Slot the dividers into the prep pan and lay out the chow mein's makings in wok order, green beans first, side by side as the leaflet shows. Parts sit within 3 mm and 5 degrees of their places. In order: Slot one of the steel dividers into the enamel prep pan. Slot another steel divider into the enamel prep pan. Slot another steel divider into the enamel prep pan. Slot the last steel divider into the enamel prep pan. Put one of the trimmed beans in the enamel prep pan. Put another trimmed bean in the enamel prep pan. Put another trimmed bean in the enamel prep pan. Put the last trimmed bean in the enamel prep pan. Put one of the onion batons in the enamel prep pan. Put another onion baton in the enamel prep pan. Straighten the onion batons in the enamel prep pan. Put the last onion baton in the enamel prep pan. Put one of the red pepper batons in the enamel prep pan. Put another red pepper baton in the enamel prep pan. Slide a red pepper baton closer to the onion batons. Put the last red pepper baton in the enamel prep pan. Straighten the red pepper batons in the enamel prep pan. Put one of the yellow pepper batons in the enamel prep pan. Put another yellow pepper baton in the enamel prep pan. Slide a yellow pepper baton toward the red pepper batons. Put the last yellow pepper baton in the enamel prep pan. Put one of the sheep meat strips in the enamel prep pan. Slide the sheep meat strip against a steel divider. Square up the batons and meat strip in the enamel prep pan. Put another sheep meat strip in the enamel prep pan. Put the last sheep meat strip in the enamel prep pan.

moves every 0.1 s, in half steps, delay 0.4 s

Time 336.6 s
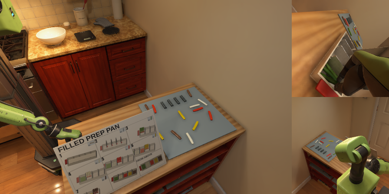C544 R413695364518591462591500542000t515535625i516555626m506545564r490542557e331599368

Rt501500500r500499505
Rm500500502
Rm500500502r500500502
Rm500500502r500500501
Rm500500502
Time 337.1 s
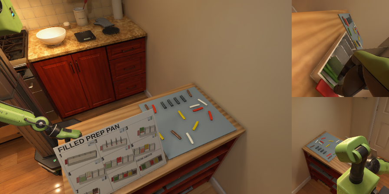C544 R413695364518591462591500542006t515530624i515561626m506543568r490541562e331599368

Rm500500502
R500498500t500496500i499504500m500500502
R500488498t500491500i499508500m500500502
R500474498502500502500t500493500m500500502
R502458498504498504500t500498500
R506444499505498507500
R521432508507496507500
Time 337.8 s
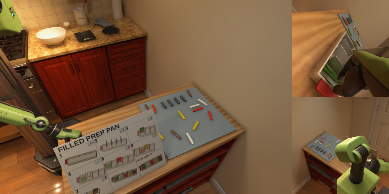C544 R413694363518591462591500542012t515527624i515564626m506543573r490540566e332598367

R540426519511494505500
R553426526514492504500
R561428531514488504500
R561430533511482507500
R559434533511478513500
